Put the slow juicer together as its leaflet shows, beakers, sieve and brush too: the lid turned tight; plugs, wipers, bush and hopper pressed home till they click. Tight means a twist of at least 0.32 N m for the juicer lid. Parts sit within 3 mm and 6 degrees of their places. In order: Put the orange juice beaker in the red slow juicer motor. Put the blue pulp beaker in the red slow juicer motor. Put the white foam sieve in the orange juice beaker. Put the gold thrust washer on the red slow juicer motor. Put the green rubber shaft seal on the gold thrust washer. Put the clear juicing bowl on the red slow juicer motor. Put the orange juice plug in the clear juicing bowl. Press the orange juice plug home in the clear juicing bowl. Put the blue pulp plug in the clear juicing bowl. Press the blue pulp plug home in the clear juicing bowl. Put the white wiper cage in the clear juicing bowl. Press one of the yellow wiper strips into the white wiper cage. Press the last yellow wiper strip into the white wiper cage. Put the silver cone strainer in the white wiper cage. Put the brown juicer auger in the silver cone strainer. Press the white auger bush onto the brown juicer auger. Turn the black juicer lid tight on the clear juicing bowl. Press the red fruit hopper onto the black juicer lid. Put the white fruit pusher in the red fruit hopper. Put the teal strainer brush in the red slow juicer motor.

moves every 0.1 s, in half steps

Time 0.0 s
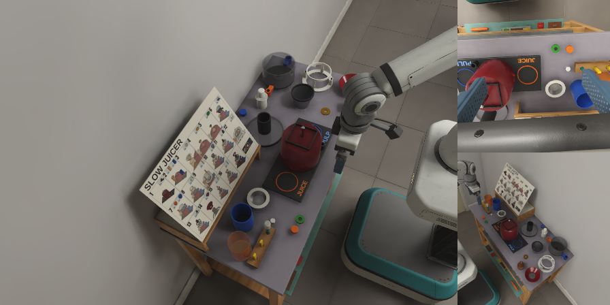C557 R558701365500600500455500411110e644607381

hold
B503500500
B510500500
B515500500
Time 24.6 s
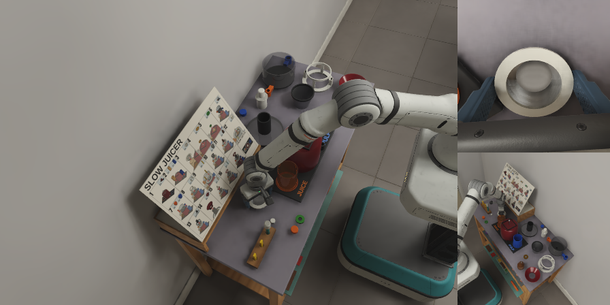C557 R498795377500600500415500448085e563669381

R500498500500500500497
hold
R500500500500500500497
hold
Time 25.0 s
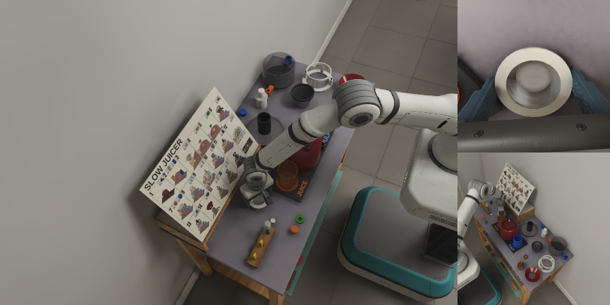C557 R498795377500600500415500448082e563669381

R501500498500500500497
hold
R500500500500500500497
R500500500500500500497
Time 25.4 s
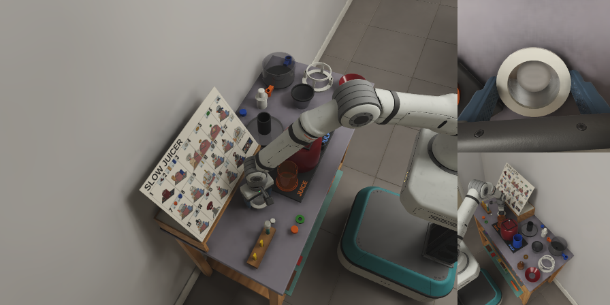C557 R498795377500600500415500448078e563669381

hold
hold
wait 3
R500478500
R502454501
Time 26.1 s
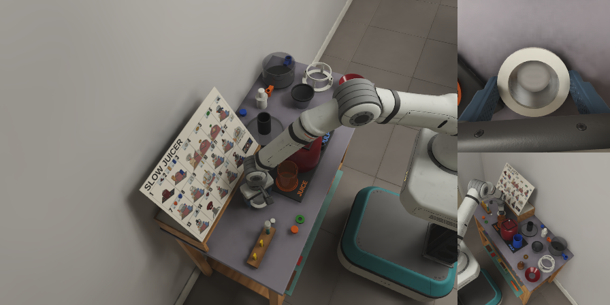C557 R498792377500600500415500448077e564668381

R505422503500502500500
R514404507500506500500
R526392515500510500500
R544394524500514500500
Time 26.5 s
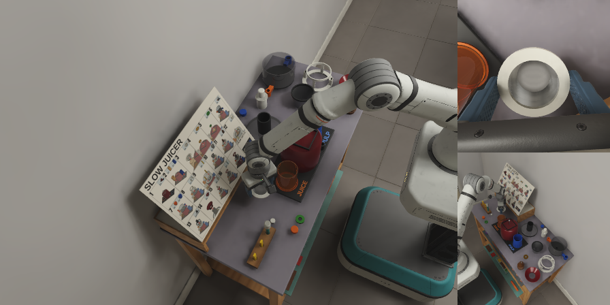C557 R502773379500600500412500452077e570654382

R562408536500522500500
R577428546501528498500
R588456551501532498500
R588482551501532498500
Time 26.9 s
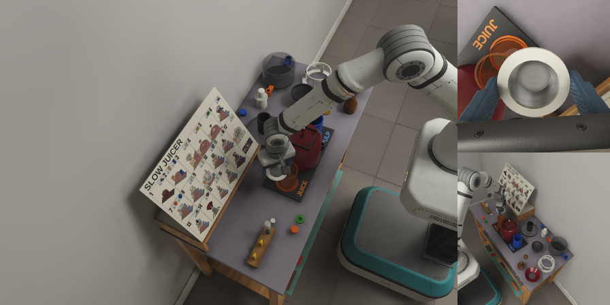C557 R517760388500600500404500470077e583637387

R571506542498526499500
R546516528498518499500
R523514513
hold
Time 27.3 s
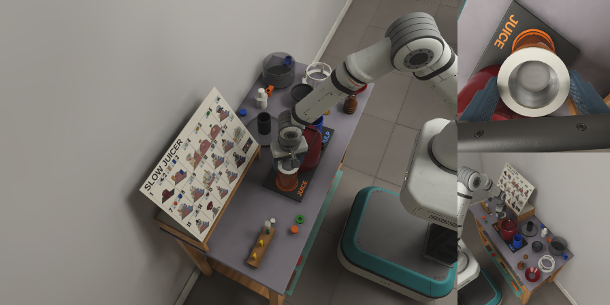C557 R526762393500600499402500481077e588633390

hold
hold
hold
R500518500
R499536502502500501500
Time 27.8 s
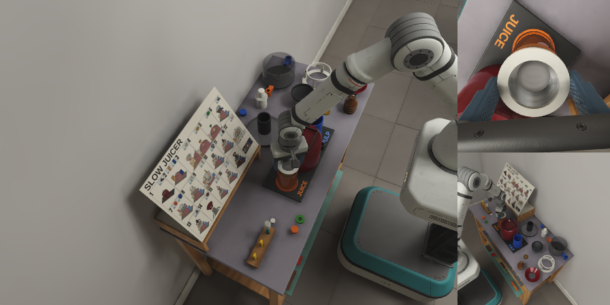C557 R526763393500600500402500481077e587634390

R499544502
R500534500
R500522500
R500514500
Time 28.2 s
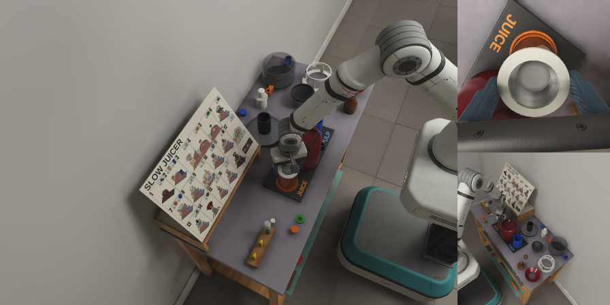C557 R526770393500600500402500481077e583637391

R500510500
R500506500
R500504500
hold
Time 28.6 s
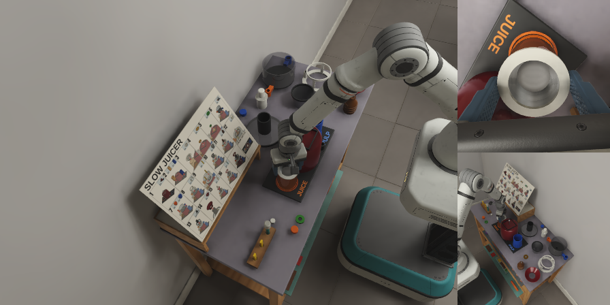C557 R526772393500600500402500481077e582638391

hold
R500500500500500500519
hold
hold
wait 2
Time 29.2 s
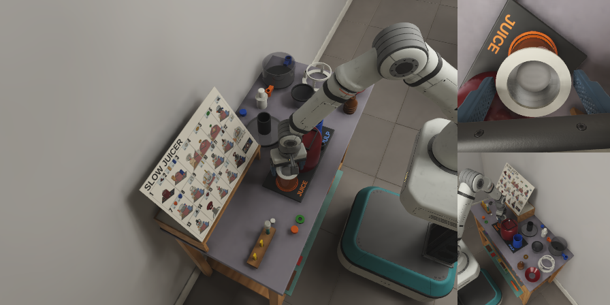C557 R526772393500600500402500481090e582639391

hold
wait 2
R500482500
R500460500
R502434501
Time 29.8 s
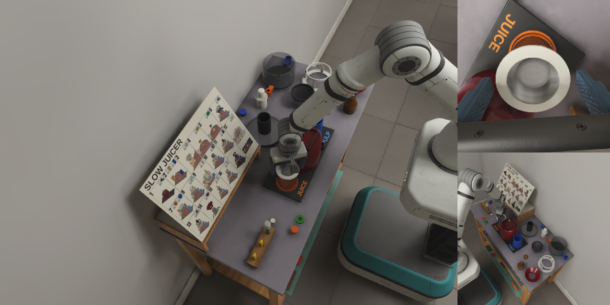C557 R525770393500600500402500481096e584636390

R504418505500498500500
R511406517500494500500
R520402532500490500460
R534410554500484500500
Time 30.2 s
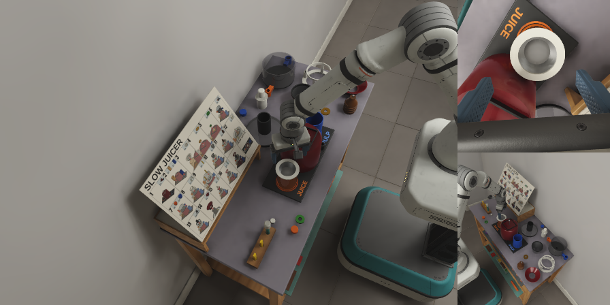C557 R527750397500600500403500477096e595627391

R545424570501480498500
R552446585501476498500
R555466591501472498500
R557486598500470500500
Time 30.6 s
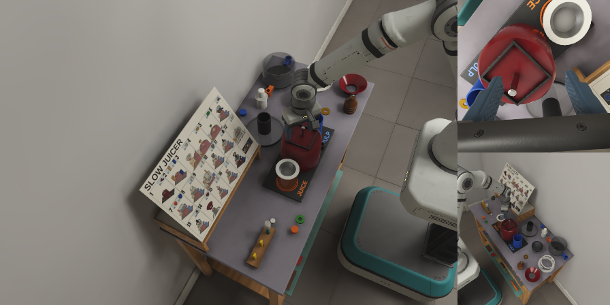C557 R537738413500600500408500461066e607619397

R557498598500470500500
R559512599501470498500
R559522596501470498500
R557532595501472498500
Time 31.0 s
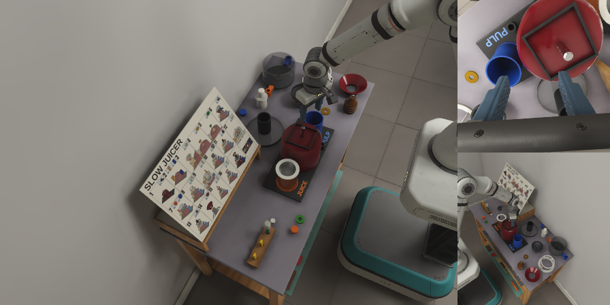C557 R548739431500600500417500445056e613618406

R555538594501472498500
R553546590501472498500
R552554587500474500500
R549562585502476501500
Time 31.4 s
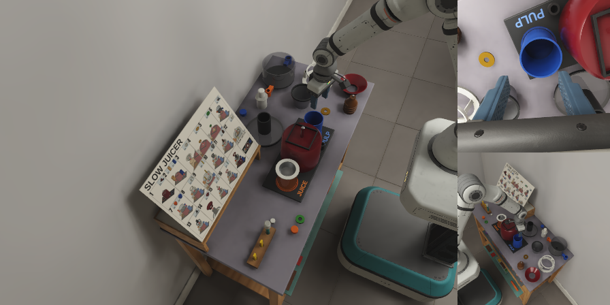C557 R560749452500600499431500428056e613621417

R547568581503476499500
R542576574503476499500
R540582567501478498500
R535590559500482500500
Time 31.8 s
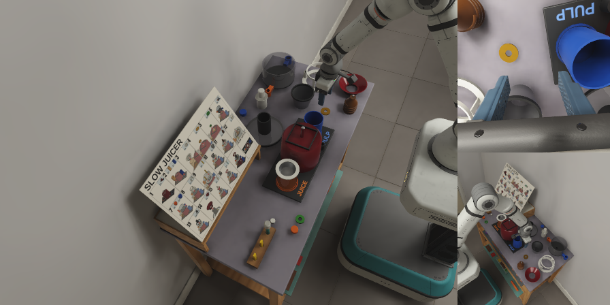C557 R570765467500600500444500417056e609629431

R531596551500486500500
R524600540502490501500
R517596528503492499500
R509578516
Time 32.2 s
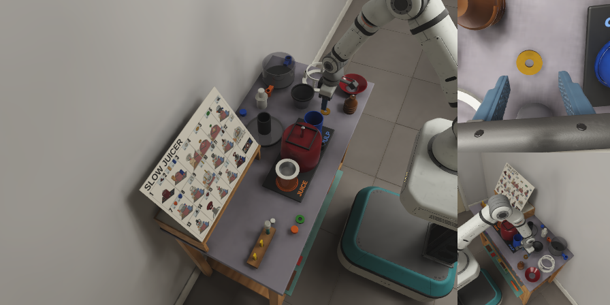C557 R574782475500600500450500413056e604643444

R503554507500498500500
R501526503
hold
R501500498
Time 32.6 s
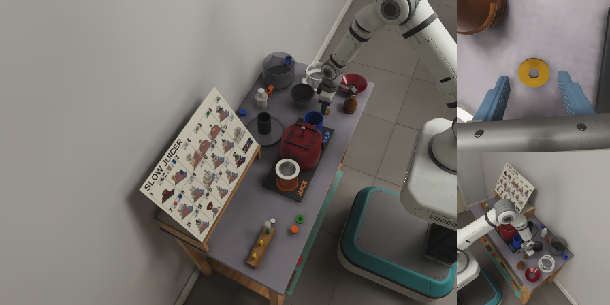C557 R575792477500600499452500412056e602648448

hold
hold
hold
R500510500
R500520500
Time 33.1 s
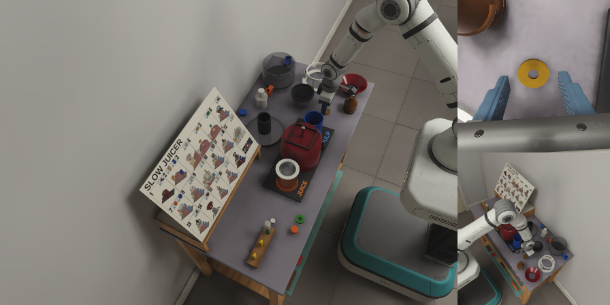C557 R575793477500600500452500412056e602649448

R500528500
R499524502
R500514500
hold
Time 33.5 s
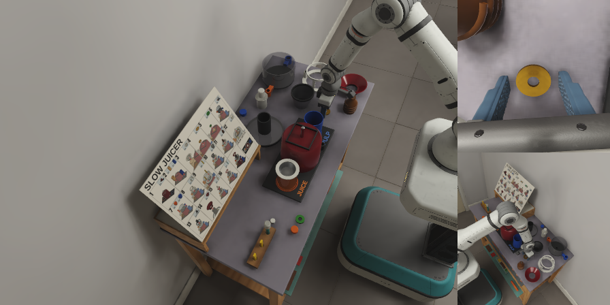C557 R575797477500600500452500412056e600652450

hold
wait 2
R500500500500500500476
hold
hold
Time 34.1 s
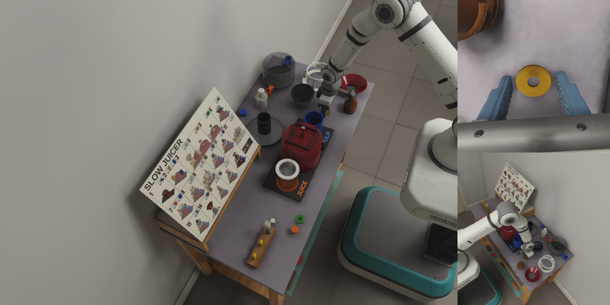C557 R575797477500600500452500412045e600652450

hold
hold
hold
R500490500
R500474500500500500490
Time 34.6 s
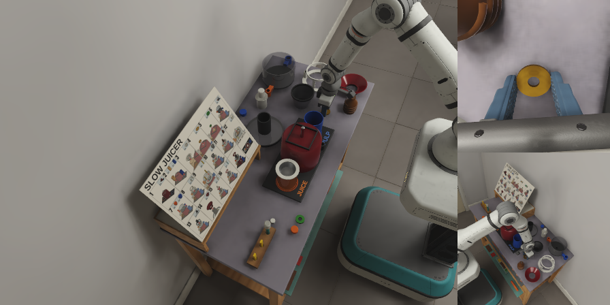C557 R575797477500600500452500412039e600652449

R498448496
R493424488
R487408480
R480402468
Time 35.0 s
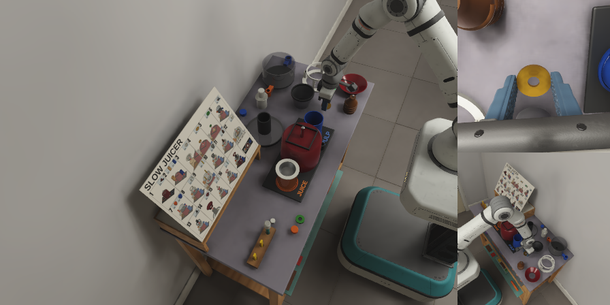C557 R574783475500600500451500413038e604641443

R474404456
R469410446
R463416440
R460424433
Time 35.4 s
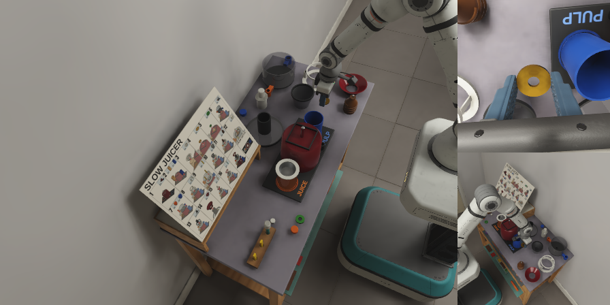C557 R568764464500600500452500413038e608629429

R458430429
R456436425
R453440423
R450446419
